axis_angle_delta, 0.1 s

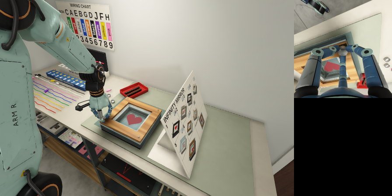R 363 -75 937, 0 -1 -100, 99 13 0, 20, tips 0 -18 147, 15 8 146, -16 9 146. Base. Camera -141 -247 1445, 79 -7 -61, -7 -100 3

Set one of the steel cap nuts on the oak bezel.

position: 0.0 0.2 -0.1; rotation: 0.00 0.00 -1.00 30.0; gripper: 0.5; thumb: 0.0 1.5 -0.7; index: -1.8 -0.9 -1.0; middle: 1.8 -1.2 -1.1
base: 0.0 0.0 0.0
